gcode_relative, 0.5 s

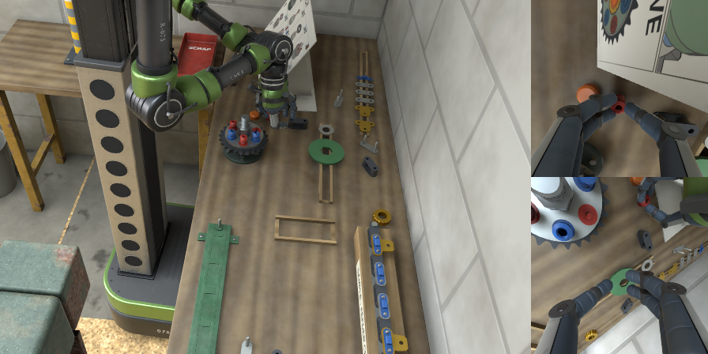R 339 16 960, 33 31 -89, 27 87 41, 18, tips 0 -18 145, 12 17 147, -12 17 147. L 286 171 851, 0 0 -100, 99 13 0, 10, tips 0 15 145, 12 -12 146, -12 -12 146. Base. Camera 341 -1113 1894, -2 69 -72, 99 12 8

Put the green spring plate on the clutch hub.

T1 G91 G1 X60.8 Y11.6 Z-24.2 A4.6 B15.5 C-37.1 S17.9
T2 G91 G1 X-2.4 Y-15.0 Z34.4 A0.0 B0.0 C-4.5 S0.0
